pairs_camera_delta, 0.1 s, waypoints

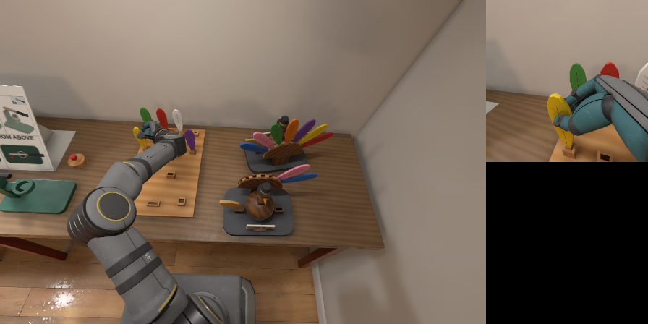R -368 -99 810, -85 26 45, 2 -85 53, 2, tips 13 31 104, 18 46 105, 2 45 106. Base. Camera 770, 6 -53 -85

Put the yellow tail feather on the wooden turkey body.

position x=+2 y=-8 z=-14 grip=-2 thumb thumb_x=+0 thumb_y=+9 thumb_z=-3 index index_x=+0 index_y=-2 index_z=+0 middle middle_x=+2 middle_y=-2 middle_z=-1 | base forward=+0 left=-1 turn_left=+0.0
